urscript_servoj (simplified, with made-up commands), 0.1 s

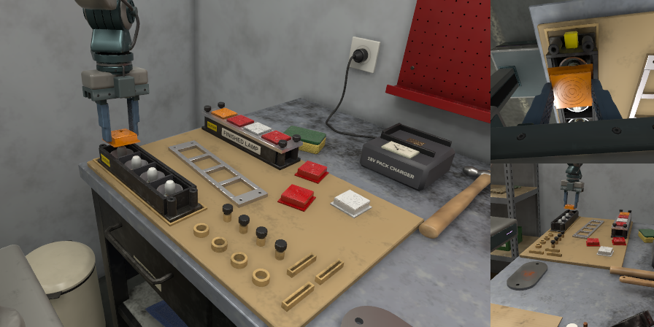R joints -50 31 -4 98 1 58 -45, 403 361 90, -6 -9 -99, 100 1 -6, 45. Torso joints 541. Base. Camera 109 -321 415, 60 65 -48, 75 -66 5
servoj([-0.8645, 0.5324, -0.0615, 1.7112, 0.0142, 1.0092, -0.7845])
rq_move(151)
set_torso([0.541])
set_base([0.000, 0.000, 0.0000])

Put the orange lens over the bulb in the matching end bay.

servoj([-0.8641, 0.5361, -0.0594, 1.7077, 0.0117, 1.0086, -0.7902])
rq_move(173)
set_base([0.000, 0.000, -0.0002])
